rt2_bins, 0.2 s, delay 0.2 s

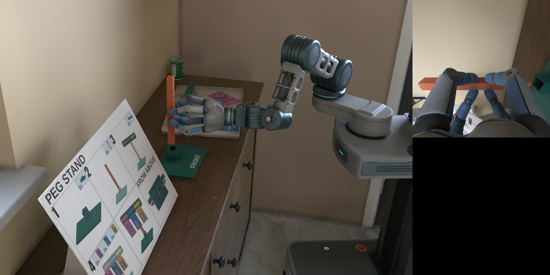R 728 64 172, 100 -8 0, 6 72 -70, 27, tips 0 -24 156, 24 0 156, 0 22 156, -22 0 156. Base. Camera 717 1567 931, -5 -87 -49, -100 5 2

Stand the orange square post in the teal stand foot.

0 127 127 122 128 128 125 236 128 128 128 128 128 128 128 128 128 127 128 128 128 128 128
